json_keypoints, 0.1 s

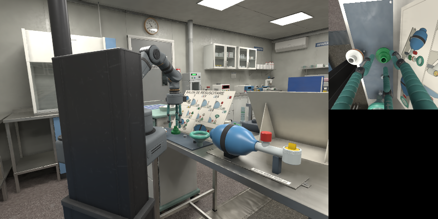R 551 31 939, 0 0 -100, 99 10 0, 55. Base. Camera -453 -357 1199, 90 41 -15, 41 -91 -4
{"arm": {"points": [551.4, 30.8, 1059.3, 513.5, 27.1, 939.4, 588.6, 34.8, 939.2]}, "base": [0.0, 0.0, 0.000]}

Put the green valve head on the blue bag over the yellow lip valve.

{"arm": {"points": [551.2, 30.9, 1043.3, 513.5, 27.1, 923.3, 588.6, 34.8, 923.2]}, "base": [0.0, 0.1, 0.000]}
